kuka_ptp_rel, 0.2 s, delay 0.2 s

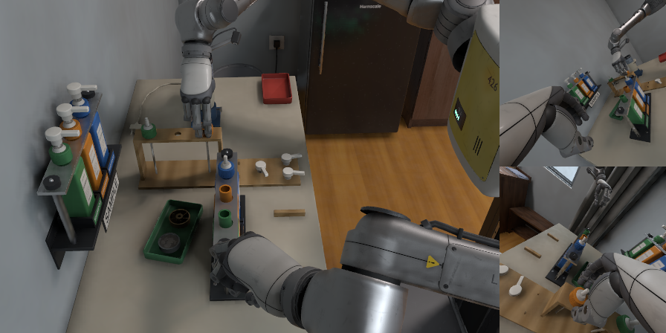R joints 88 57 -79 93 123 -55 -41, 669 -118 957, 0 2 -100, 7 100 2, 42, tips 14 22 134, 26 79 136, 7 80 136, -11 43 72. L joints 82 106 -79 114 143 -30 -42, 588 393 1063, 30 -30 -91, -64 64 -42, 30, tips 15 -28 134, 26 -73 135, 7 -74 135, -11 -43 71. Torso joints 637. Base. Camera 575 807 1638, 0 -75 -66, -100 2 -2

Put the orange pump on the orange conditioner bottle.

R: PTP_REL {A1 -0.04, A2 -0.06, A3 0.01, A4 -0.11, A5 0.01, A6 -0.03, A7 -0.06}
R: GRIP(41.8)
L: PTP_REL {A1 0.00, A2 -0.05, A3 0.00, A4 -0.04, A5 -0.03, A6 -0.01, A7 0.03}
L: GRIP(30.1)
